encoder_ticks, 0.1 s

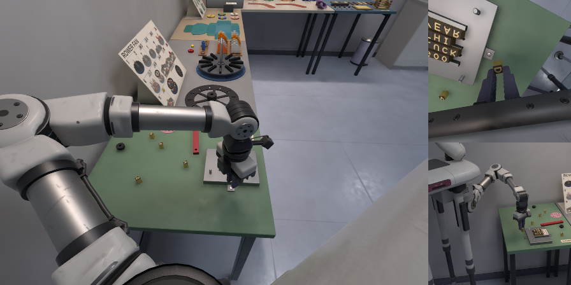R joints -22 108 89 132 75 79 -20, 484 -249 86, -2 1 -100, -100 -2 2, 13. Torso joints 581. Base. Camera 239 -41 574, 60 -35 -72, -51 -86 0
1798,3275,3065,3553,2903,2944,1823,13,581,0,0,2048

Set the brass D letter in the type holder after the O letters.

1802,3289,3090,3492,2901,2933,1585,10,581,0,0,2048
